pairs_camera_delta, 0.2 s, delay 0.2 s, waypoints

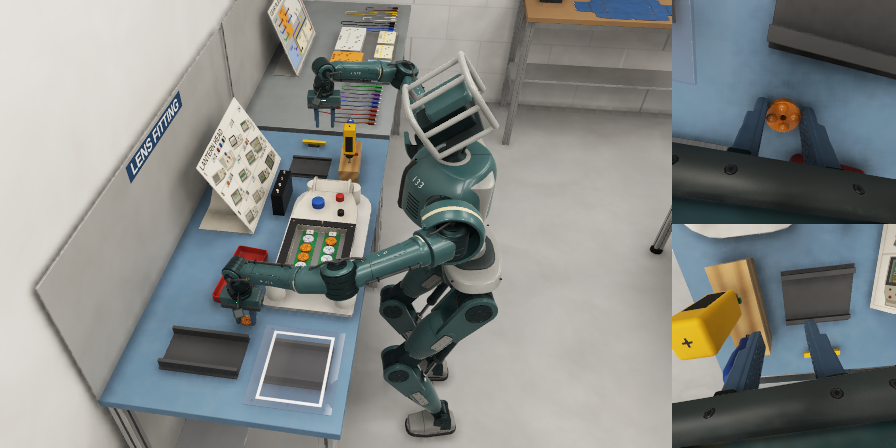R -38 -350 2054, 2 73 68, -100 -1 4, 41. L -258 275 1697, 2 73 68, -99 -9 12, 33. Base. Camera 1364, -2 -73 -68

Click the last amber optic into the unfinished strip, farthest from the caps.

R: position x=+0 y=+0 z=-1 | L: position x=+7 y=-53 z=-42 rotation rx=+0.6 ry=-0.5 rz=+0.0 grip=-32 | base forward=+0 left=+0 turn_left=+0.0
